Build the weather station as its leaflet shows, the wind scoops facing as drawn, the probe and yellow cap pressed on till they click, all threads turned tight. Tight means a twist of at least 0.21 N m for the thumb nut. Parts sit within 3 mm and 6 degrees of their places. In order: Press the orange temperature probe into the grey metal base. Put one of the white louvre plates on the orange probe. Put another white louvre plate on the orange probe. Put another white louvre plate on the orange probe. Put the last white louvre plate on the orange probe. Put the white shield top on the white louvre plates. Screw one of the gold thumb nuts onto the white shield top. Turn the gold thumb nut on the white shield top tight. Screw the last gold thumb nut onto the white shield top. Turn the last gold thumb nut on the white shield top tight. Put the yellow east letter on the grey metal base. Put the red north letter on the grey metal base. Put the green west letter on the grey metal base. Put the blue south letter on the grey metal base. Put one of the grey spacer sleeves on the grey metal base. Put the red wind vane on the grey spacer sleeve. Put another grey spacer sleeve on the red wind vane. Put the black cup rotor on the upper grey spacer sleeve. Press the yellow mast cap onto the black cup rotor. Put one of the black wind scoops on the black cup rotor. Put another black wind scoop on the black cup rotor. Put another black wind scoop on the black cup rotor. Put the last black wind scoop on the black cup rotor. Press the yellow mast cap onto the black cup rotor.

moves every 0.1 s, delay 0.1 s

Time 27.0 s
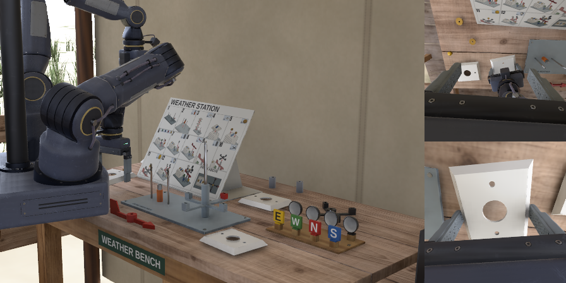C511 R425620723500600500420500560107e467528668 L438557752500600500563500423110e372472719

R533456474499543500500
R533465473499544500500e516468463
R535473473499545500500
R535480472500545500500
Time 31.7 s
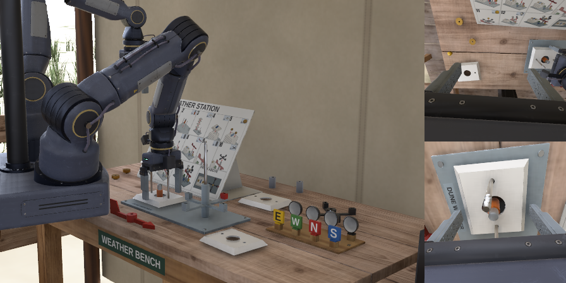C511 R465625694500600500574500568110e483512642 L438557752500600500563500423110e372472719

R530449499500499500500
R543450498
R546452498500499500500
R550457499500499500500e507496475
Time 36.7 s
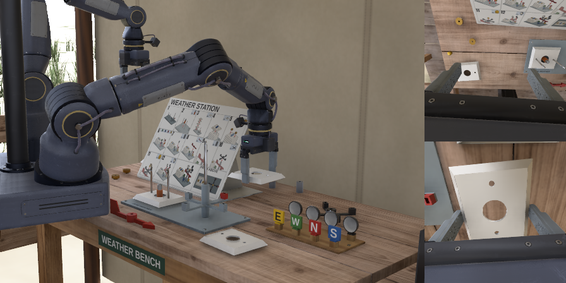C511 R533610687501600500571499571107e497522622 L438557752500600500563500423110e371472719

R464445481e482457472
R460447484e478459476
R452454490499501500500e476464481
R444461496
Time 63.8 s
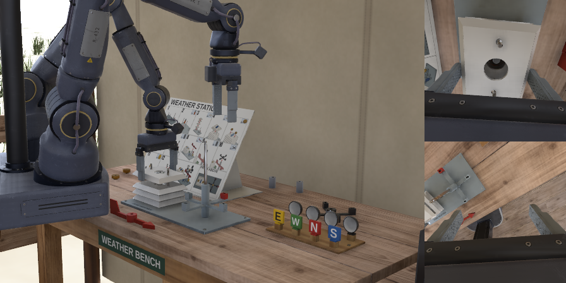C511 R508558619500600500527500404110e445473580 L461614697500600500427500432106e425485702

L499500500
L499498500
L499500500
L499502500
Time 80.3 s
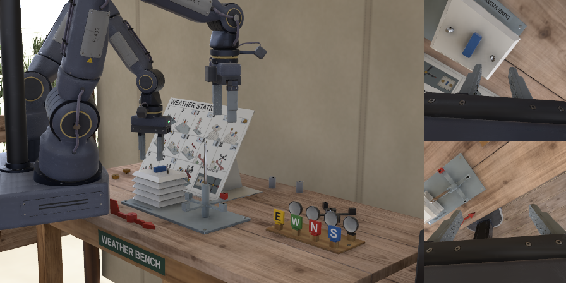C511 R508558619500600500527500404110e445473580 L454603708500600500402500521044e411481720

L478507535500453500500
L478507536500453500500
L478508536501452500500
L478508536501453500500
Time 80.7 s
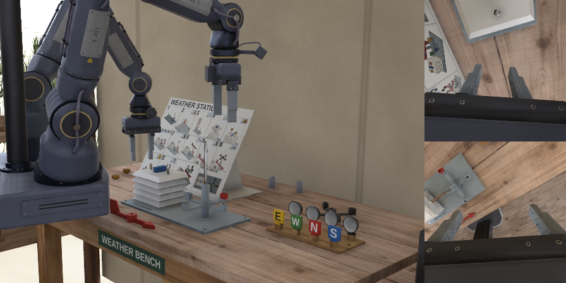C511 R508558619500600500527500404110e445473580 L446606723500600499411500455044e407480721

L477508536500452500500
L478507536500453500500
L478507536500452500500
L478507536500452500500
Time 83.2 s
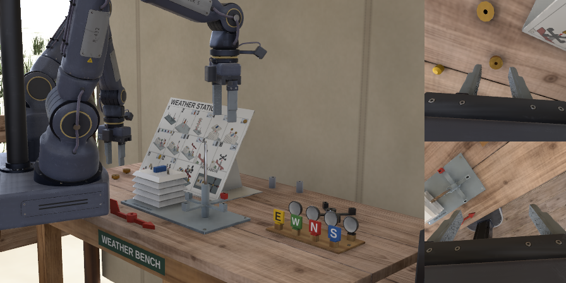C511 R508558620500600500527500404110e445473580 L418621769500600500584500446044e409491738

L500513498
L500521497
L499525498
L499522499
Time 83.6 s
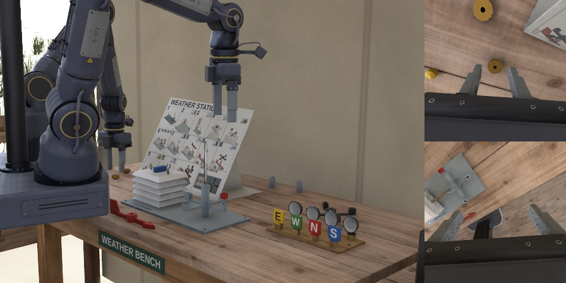C511 R508558620500600500527500404110e445473580 L419627768500600500584500446044e411494741

L499516499
L500508499
hold
hold
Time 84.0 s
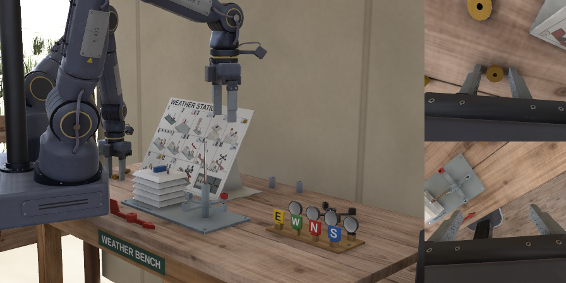C511 R508558620500600500527500404110e445473580 L419633768500600500584500446044e412500745

L499499499500499500460
L499499499500499500460
L499500500500500500460
L499500500
hold
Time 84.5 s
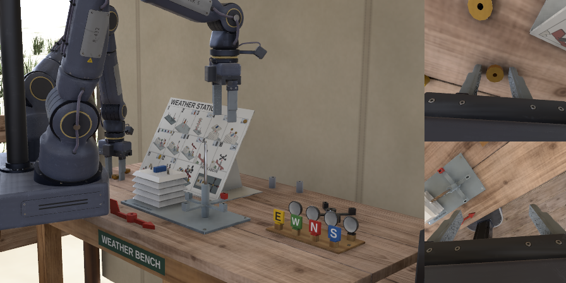C511 R508558620500600500527500404110e445473580 L418633768500600500585500447038e413500745

L500499499500500500469
hold
hold
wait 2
L499491500
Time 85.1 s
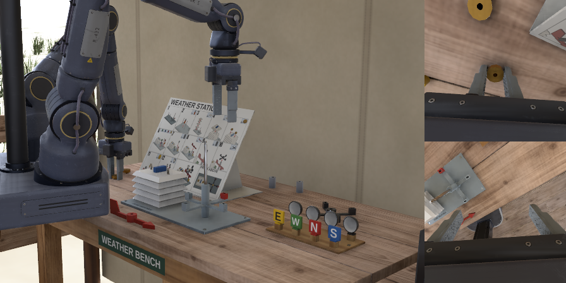C511 R508558620500600500527500404110e445473580 L419633768500600500585500447026e413500745

L501482497500499500500
L509474483500493500500
L518471467500485500500
L525471454500479500500
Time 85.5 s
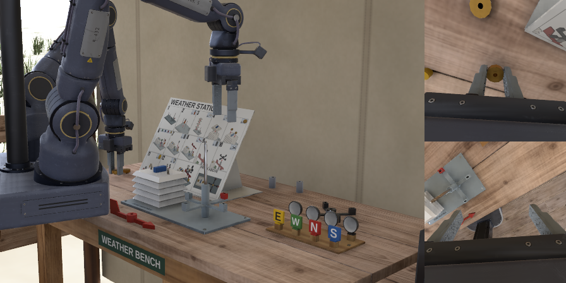C511 R508558620500600500527500404110e445473580 L420627765500600499587500450026e412495740

L529473447500476500500
L530474444500475500500
L531474443500475500500
L530475445500475500500e510488428
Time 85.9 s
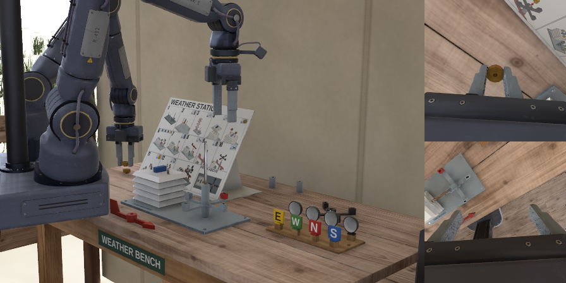C511 R508558620500600500527500404110e445473580 L432616745500600500598500481026e419485717

L530475445499475500500
L531475445499475500500
L531475445500475500500
L530479447500476500500
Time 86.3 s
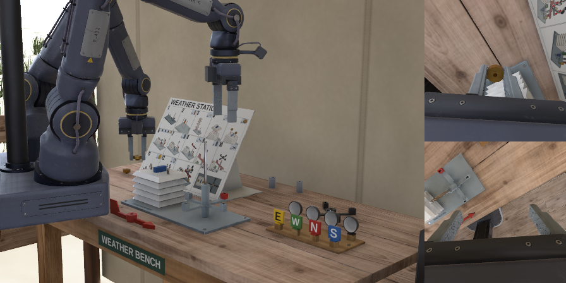C511 R508558619500600500527500404110e445473580 L444606722500600500599500517026e421481688

L526485452500478499500
L517499469499485499500
L507510486499493500500
L501510497
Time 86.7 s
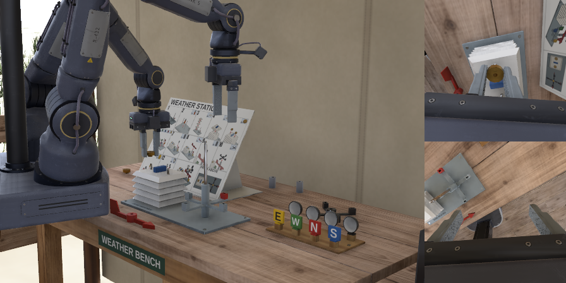C511 R508558619500600500527500404110e445473580 L455600703500600500589500545026e418483666

L499504500
L498500500500500499500
hold
hold
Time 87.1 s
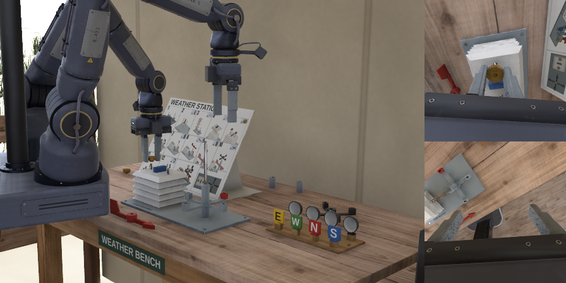C511 R508558619500600500527500404110e445473580 L456603702500600500588500547026e420485666

hold
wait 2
L498500502
hold
hold
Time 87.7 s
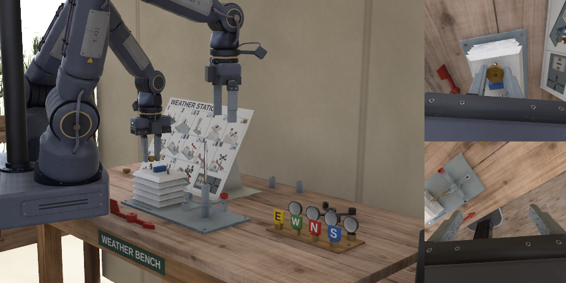C511 R508558619500600500527500404110e445473580 L456603702500600500588500547026e420485666

L499499500
hold
L499501500
L499504500
L498507501
L498507500
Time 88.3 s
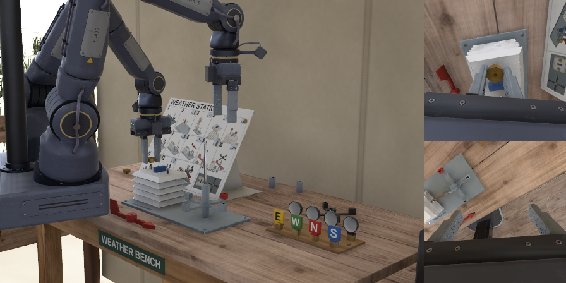C511 R508558619500600500527500404110e445473580 L456604703500600500588500547026e420485667

L498505500
L499502500
hold
hold
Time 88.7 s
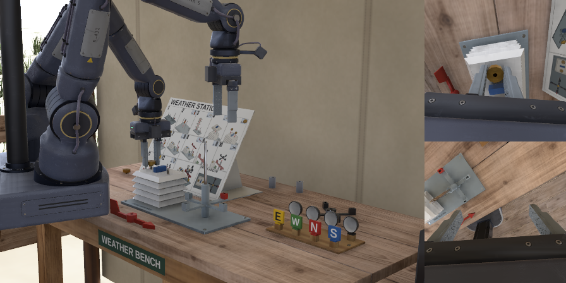C511 R508558619500600500527500404110e445473580 L455606702500600500588500547025e422486667

hold
L499504501
L499507501500504500500
L499506500500524500500
L499502500500545500500e499493520
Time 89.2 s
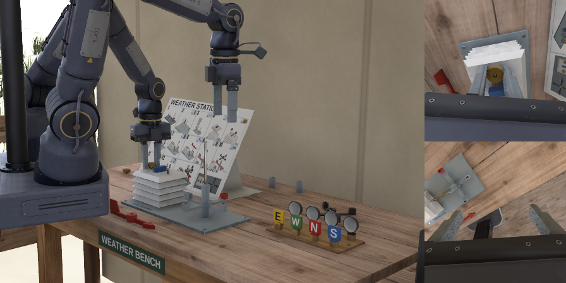C511 R508558619500600500527500404110e445473580 L455608703500600500591500542025e423486668

L499501500500557500500
L499501500500560499500
L499501500500561500500
L499501500500561500500
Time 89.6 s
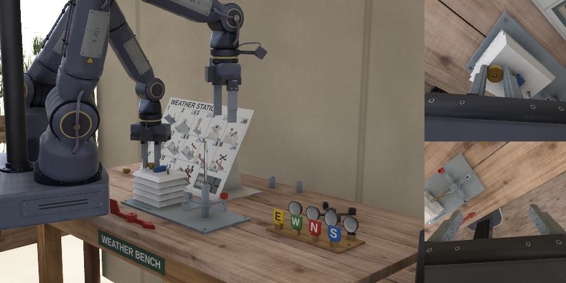C511 R508558619500600500527500404110e445473580 L456608703500600500594500465025e422483678

L499501500500561499500
L499501500500561500500
L498501500500561500500e498498524
L498501500500560500500
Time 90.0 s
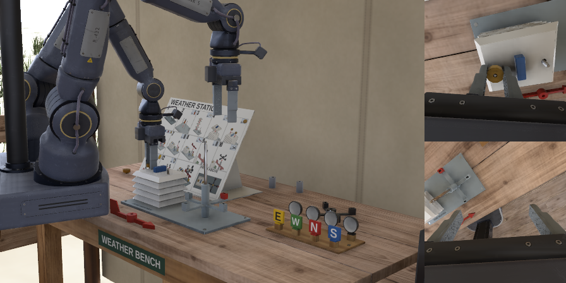C511 R508558619500600500527500404110e445473580 L456608703500600500535500406025e420481689

L498501501500561500500
L498501501500561500500
L498501501500560500500
L498501501500561500500
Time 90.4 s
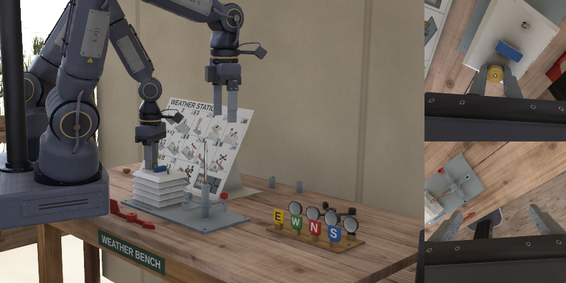C511 R508558619500600500527500404110e445473580 L456608702500600500453500412025e419480699

L499501501500561500500
L499501501500560500500e498504522
L499501502500560500500
L499501502500561500500
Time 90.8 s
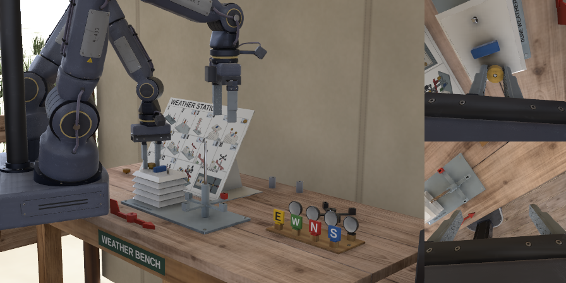C511 R508558619500600500527500404110e445473580 L456608702500600500403500478025e417481709

L499501502500561500500
L499501502500560500500
L499501502500560500500e499507520
L499501502500560500500
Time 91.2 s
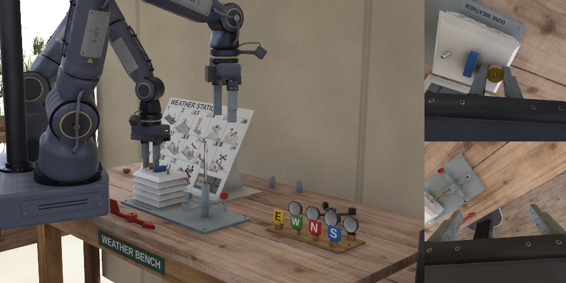C511 R508558619500600500527500404110e445473580 L455608702500600500420500559025e416484718

L500501502500560500500
L500501502500562500500
L500501501500561500500
L500501501500557500500
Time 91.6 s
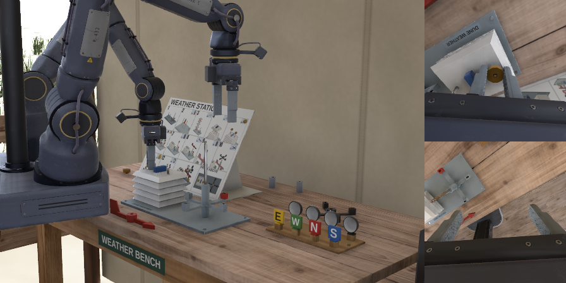C511 R508558619500600500527500404110e445473580 L455608702500600500491500600025e415487727

L500501501500538500500
hold
L500501501500503500500
hold
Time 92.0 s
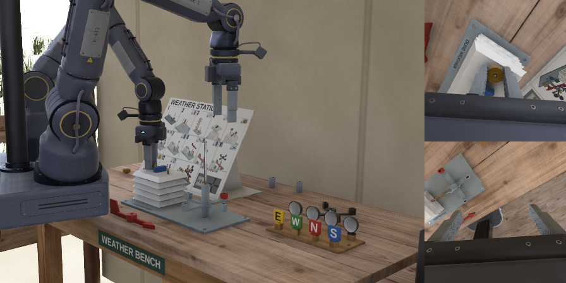C511 R508558619500600500527500404110e445473580 L455608703500600500534500594025e414489732

hold
L500501501500500500510
L500501501500500500509
hold
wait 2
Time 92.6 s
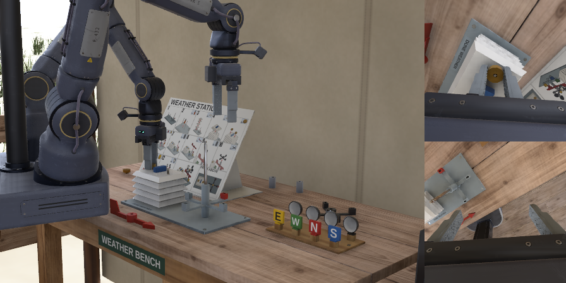C511 R508558619500600500527500404110e445473580 L455608703500600500535500594027e414489732

hold
L498499500500496500500
L498499500500476500500e501494489
L499499500500453500500
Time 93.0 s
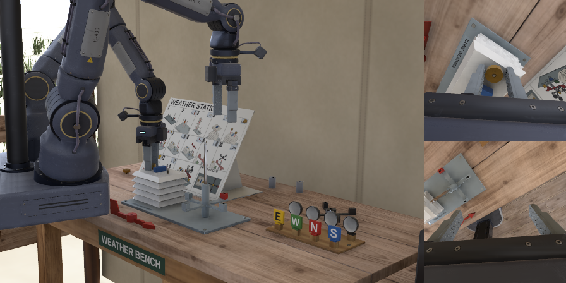C511 R508558619500600500527500404110e445473580 L456608703500600500530500595034e415490732

L499499499500441500500
L499499500501439500500
L499500500501439500500
L499500500500439500500
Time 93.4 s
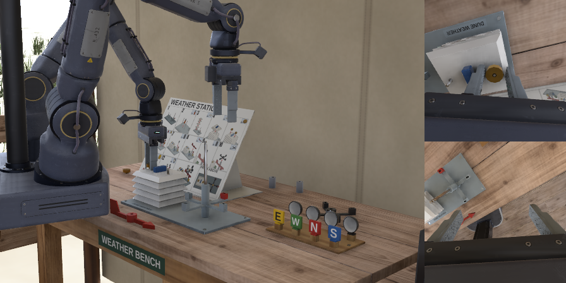C511 R508558619500600500527500404110e445473580 L455608703500600500451500587034e416486724

L499499500500438499500
L499499500500440500500e503493476
L499499500500438500500
L500500500500438500500
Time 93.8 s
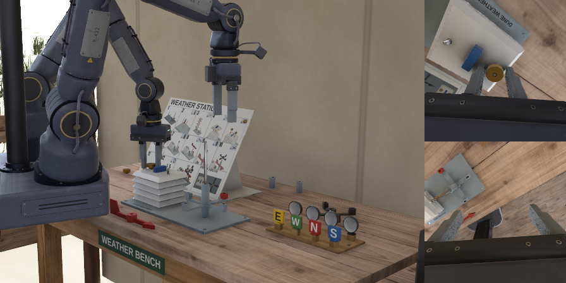C511 R508558619500600500527500404110e445473580 L455608703500600500402500518034e417483716

L499500500500439500500
L499499500500440500500
L498499500500439500500
L499500500500438500500
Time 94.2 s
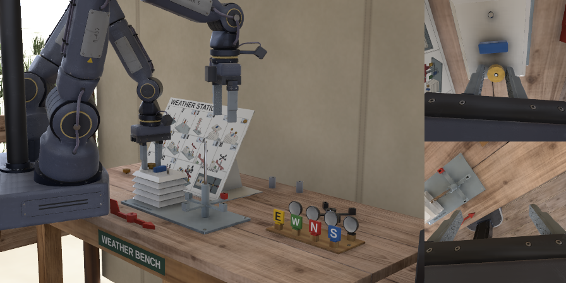C511 R508558619500600500527500404110e445473580 L456608703500600500423500436034e418481706

L499500500500439500500
L499499500500439500500
L499499500500439500500e505501472
L499500500500439500500
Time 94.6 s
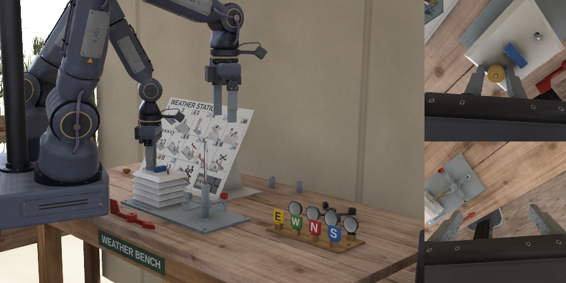C511 R508558619500600500527500404110e445473580 L455608703500600500500500400034e419480697

L499500500500439500500
L499499500500439500500
L499499500500440500500
L499499500500439500500
